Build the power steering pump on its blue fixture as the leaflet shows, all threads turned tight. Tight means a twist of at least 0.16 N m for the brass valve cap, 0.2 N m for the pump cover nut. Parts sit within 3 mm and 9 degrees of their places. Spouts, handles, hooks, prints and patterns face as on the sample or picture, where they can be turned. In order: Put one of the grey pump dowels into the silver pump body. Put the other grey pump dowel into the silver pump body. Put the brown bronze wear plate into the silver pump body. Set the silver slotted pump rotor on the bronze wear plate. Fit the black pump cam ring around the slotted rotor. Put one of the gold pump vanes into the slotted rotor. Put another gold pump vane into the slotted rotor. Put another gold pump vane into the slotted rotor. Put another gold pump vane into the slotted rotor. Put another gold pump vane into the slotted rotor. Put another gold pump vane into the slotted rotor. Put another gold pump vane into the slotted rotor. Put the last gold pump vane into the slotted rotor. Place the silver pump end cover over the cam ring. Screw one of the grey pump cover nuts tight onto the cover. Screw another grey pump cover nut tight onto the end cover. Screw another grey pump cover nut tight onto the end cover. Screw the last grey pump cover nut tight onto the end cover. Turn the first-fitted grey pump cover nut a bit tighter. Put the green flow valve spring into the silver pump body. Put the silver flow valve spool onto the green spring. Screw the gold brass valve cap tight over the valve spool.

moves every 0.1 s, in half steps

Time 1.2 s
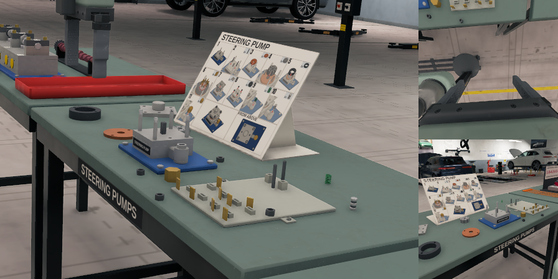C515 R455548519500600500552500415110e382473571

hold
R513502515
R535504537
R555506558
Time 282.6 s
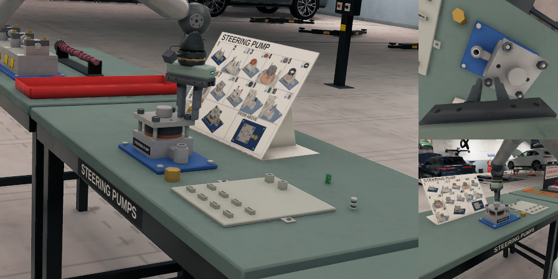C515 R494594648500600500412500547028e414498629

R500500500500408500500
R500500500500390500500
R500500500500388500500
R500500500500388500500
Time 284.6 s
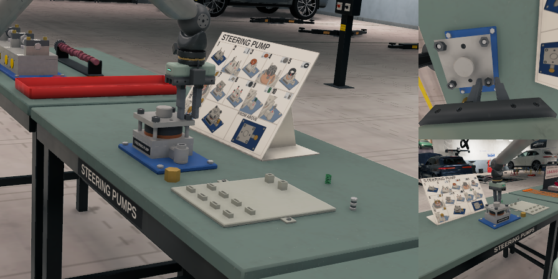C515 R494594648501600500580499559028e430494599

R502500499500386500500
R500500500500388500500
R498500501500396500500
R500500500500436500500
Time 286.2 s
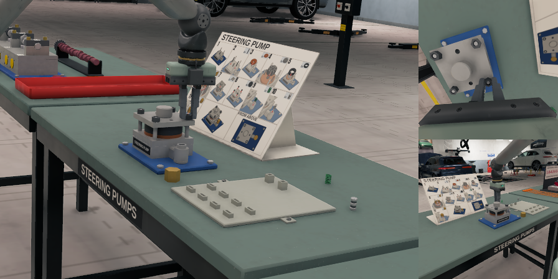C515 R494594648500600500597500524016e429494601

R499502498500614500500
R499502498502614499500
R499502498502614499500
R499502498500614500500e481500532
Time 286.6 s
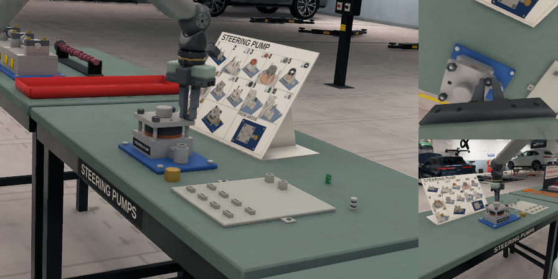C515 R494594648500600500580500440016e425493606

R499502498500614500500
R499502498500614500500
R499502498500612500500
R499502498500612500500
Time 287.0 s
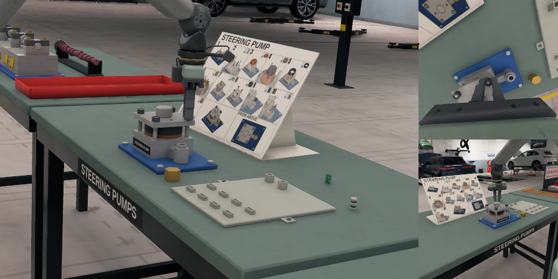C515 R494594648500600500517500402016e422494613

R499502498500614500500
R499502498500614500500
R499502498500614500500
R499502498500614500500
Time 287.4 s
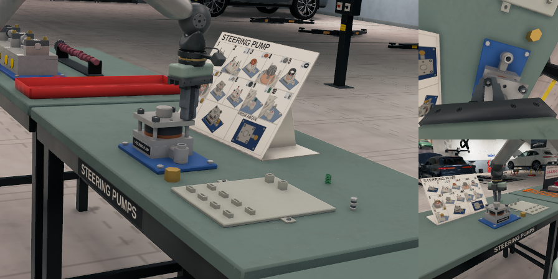C515 R494594648500600500428500431016e419495619

R499502498500614500500
R499502498500614500500
R499502498500614500500
R499502498500612500500
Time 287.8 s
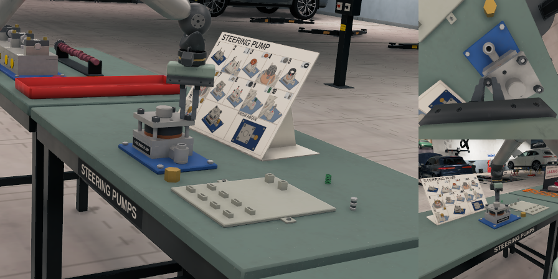C515 R494594648500600500400500501016e416497625

R499502498500604500500
R499500498500566500500
hold
hold
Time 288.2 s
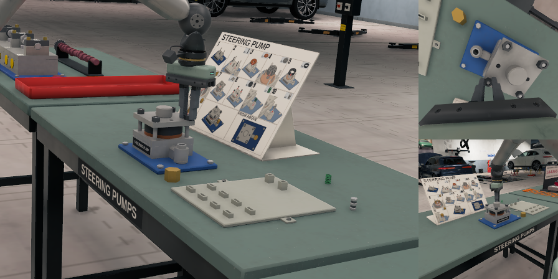C515 R494594648500600500413500549016e414498629

hold
R499500498500500500512
hold
hold
hold
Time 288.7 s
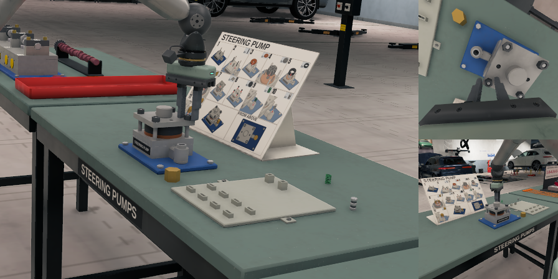C515 R494594648500600500413500549028e414498629

R501500502500474500500
R501500502500430500500
R500500500499402498500
R500500500500394500500
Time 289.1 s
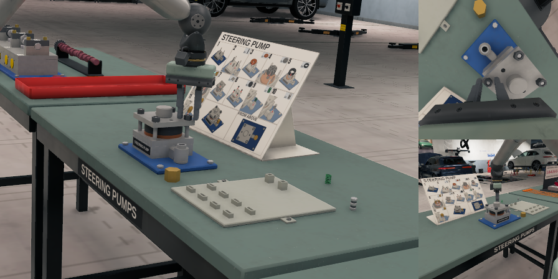C515 R494594648500600500400500506028e415497625

R500500500500392500500
R502502499500392500500
R500500500500390500500
R500498500500390500500
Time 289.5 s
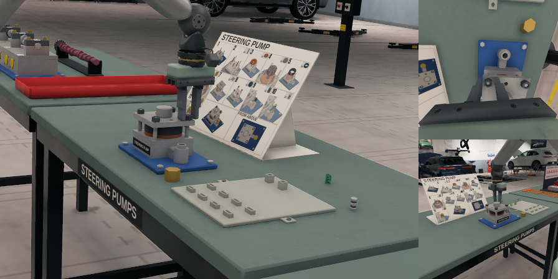C515 R494594648500600500429500429028e419495619

R500500500500392500500
R500500500500392500500
R500500500500418500500
R500500500500462500500
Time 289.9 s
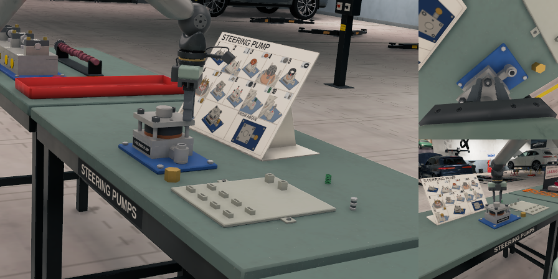C515 R494594648500600500497500400028e421494613

R498500501500490500472
R500500500
hold
hold
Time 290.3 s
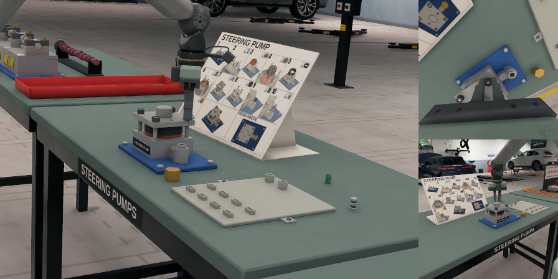C515 R494594648500600500502500400016e422494613

R502500499500520500500
R502500499500556500500
R501500497500580500500e487504525
R501500497500586500500
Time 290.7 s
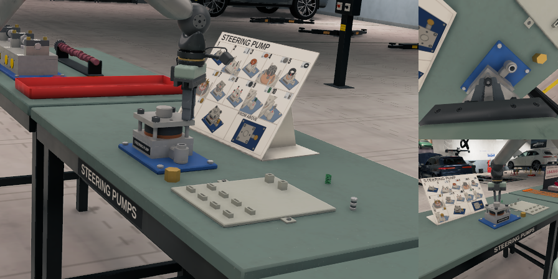C515 R494594648501600500467500406016e420494616

R501500497500586500500
R501500497500586500500
R501500497500578500500
R501500497500562500500
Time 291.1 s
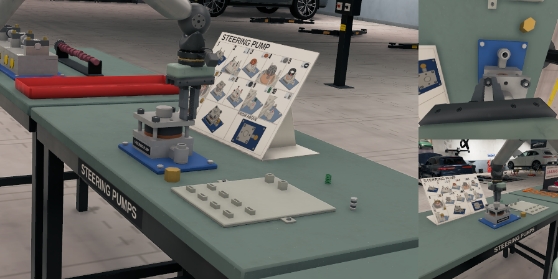C515 R494594648500600500418500443016e418495621

R501500497500552500500
R501500497500548500500
R499500498500546500500
R499500498500548500500
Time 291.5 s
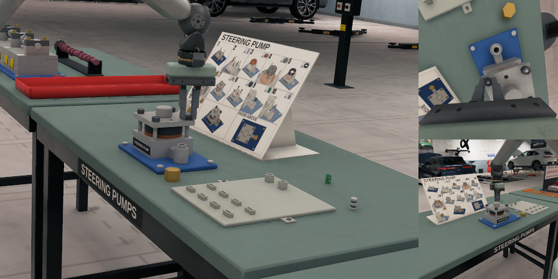C515 R494594648500600500403500476016e416496623

R499500498500548500500
R499500498500548500500
R499500498500540500500
R500500500500492500500
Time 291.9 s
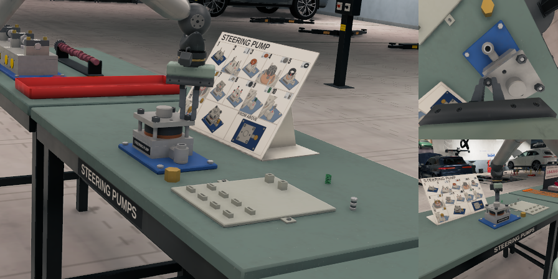C515 R494594648500600500400500507016e415497626

hold
hold
hold
hold
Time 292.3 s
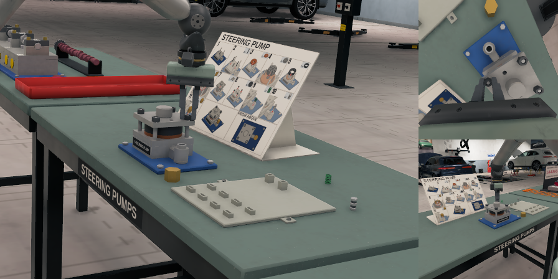C515 R494594648500600500400500499016e416497625

R500500500500512500500
R500500500500524500500
R500500500500522500500
hold
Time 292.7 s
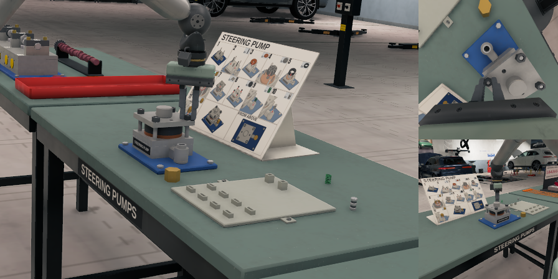C515 R494594648500600500400500509016e415497626

hold
R500500500500506500512
hold
hold
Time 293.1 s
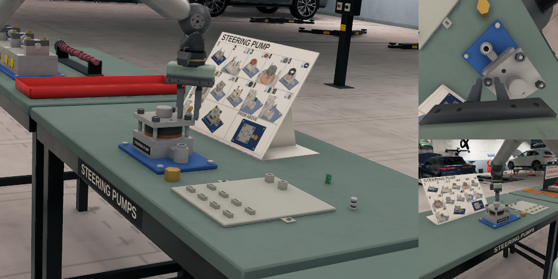C515 R494594648500600500401500511028e415497626

hold
hold
hold
R496474506
R492452513500492500500
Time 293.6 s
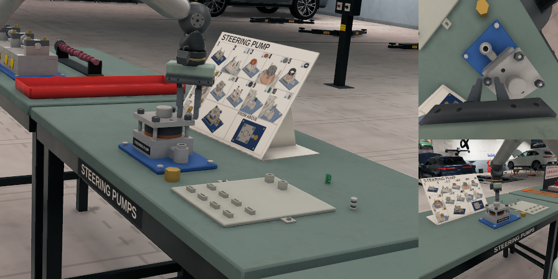C515 R494594648500600500401500512028e414496626

R491458516500464500500
R492478515500434500500
R492488513500416500500
R492492513500410500500
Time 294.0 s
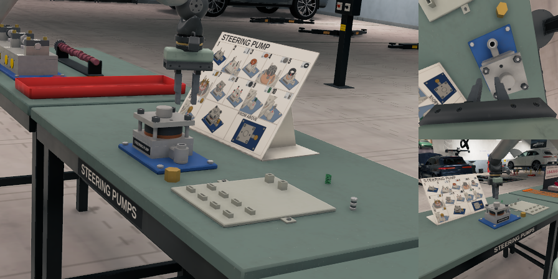C515 R492585652500600500405500467028e413493622

R492494515500410500500
R492496515500410500503
R492498513500408500500
R492498513500408500500
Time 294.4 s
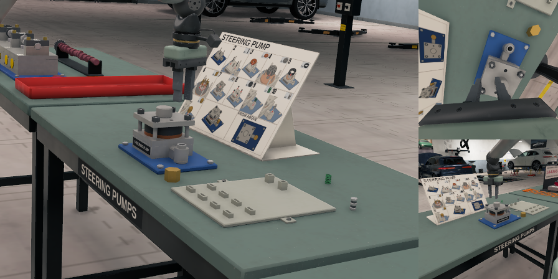C515 R490585655500600500449500414031e415492618

R491498516500408500500
R491500516500408500500
R492502515498408501500
R492502515500408500500
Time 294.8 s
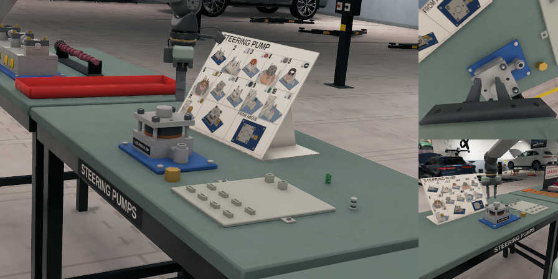C515 R488584659500600500518500402031e416491615

R492504513500408500500
R491504511500410500500
R491504516500410500500
R492506513500408500500
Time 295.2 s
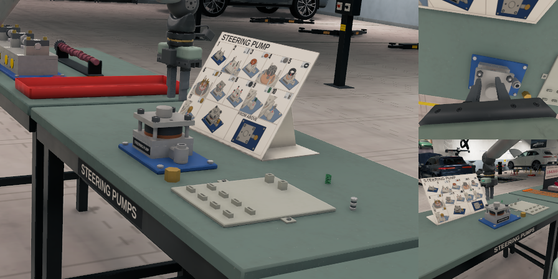C515 R486585662500600500578500437031e419491612

R494508513500408500500
R492514513500416500500
R491532516500448500500
R491546516500482500500
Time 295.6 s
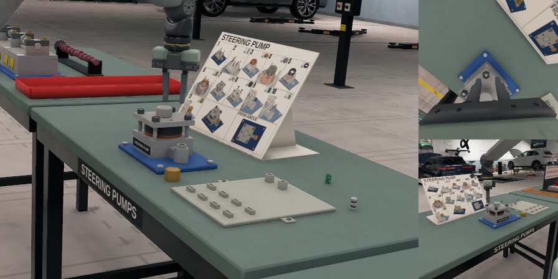C515 R484588664500600500599500488031e422493611

R494534513
R496512506500500500500
hold
hold
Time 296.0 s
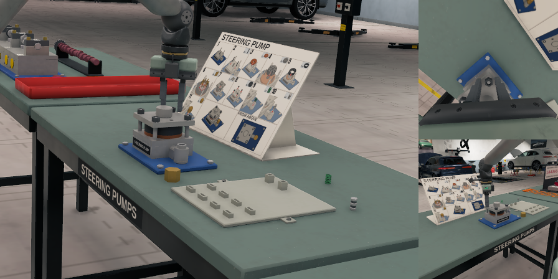C515 R483594667500600500600500492031e423494613

R501498497500500500469
hold
R500500500
hold
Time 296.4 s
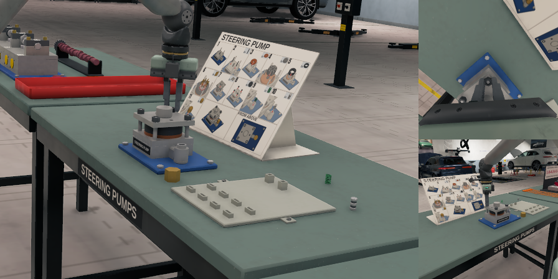C515 R483594666500600500600500492016e423494613

R498500501500508500500
R498500501500548500500
R498500501500588500500
R498500501500604500500
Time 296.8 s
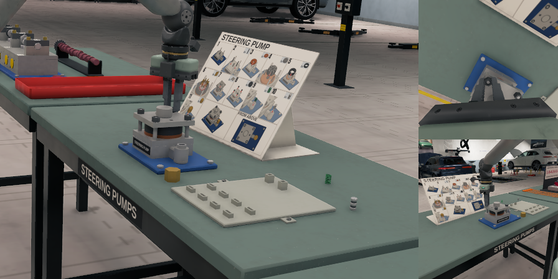C515 R483594666500600500591500458016e421494615

R498500501500608500500
R500500500500610500500
R500500500500606500500e480502528
R500500500500582500500
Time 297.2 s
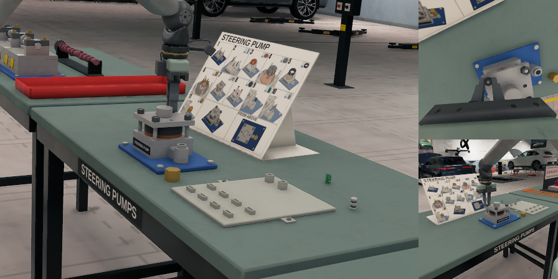C515 R483594666500600500523500403016e417494620

R500500500500556500500
R500500500500546500500
R499500498500546500500
R499500498500546500500
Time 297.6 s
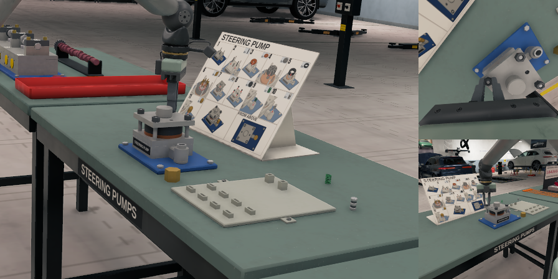C515 R483594666500600500487500401016e415495623

R499500498500546500500
R499500498500548500500
R499500498500546500500
R499500498500528500500
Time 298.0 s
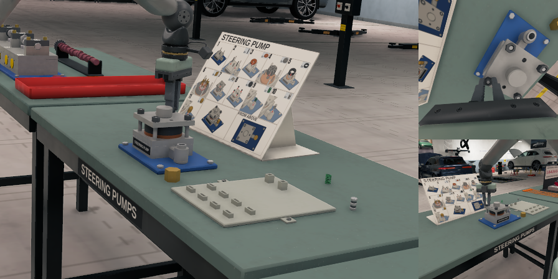C515 R483594667500600500458500409016e413495625

R500500500500498500500
hold
hold
hold
hold
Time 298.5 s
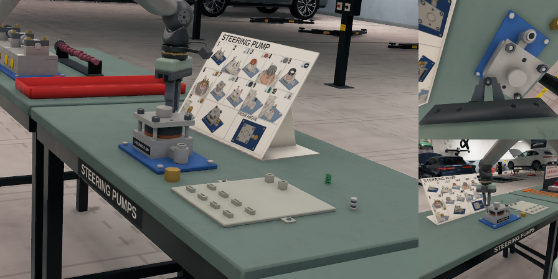C515 R483594667500600500459500409016e413495625

R500500500500514500500
R500500500500526500500
R500500500500522500500
hold
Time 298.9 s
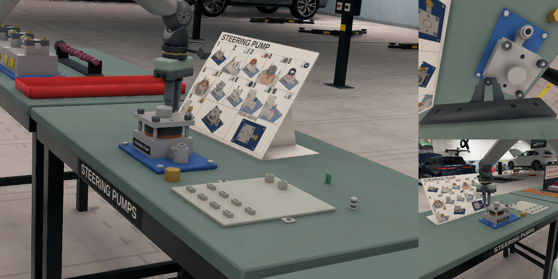C515 R483594667500600500451500413016e413495625

R500500500500508500500
hold
R500500500500506500512
hold
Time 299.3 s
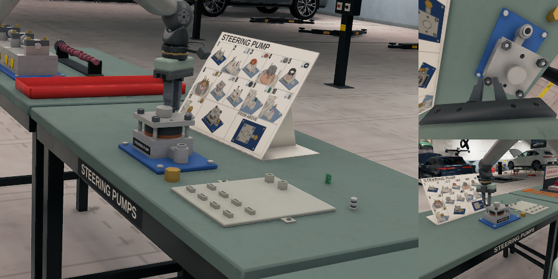C515 R483594667500600500450500414022e413495625

hold
hold
hold
hold
R503470497
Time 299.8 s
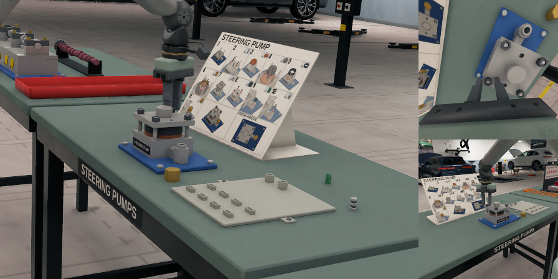C515 R483594667500600500448500415028e413495625

R513444494500496500500
R535448480499474496500
R563470468497448492500
R580488461496428489500
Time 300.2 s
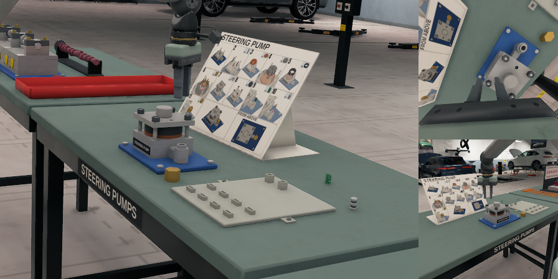C515 R491584663503600500466501406028e415494621

R587500456494416487500
R589506456491412486500
R588508454489410487500
R586506454485410486500
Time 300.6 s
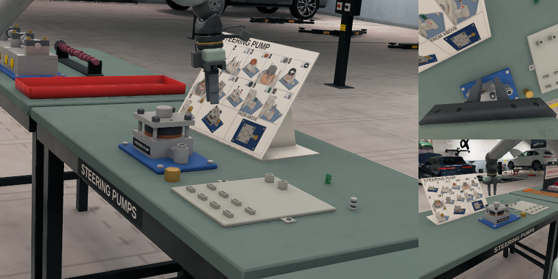C515 R511584653514599499532495406028e426498616

R587506456483412487500
R587506456481412487500
R588506454479414488500
R589506456477414487500
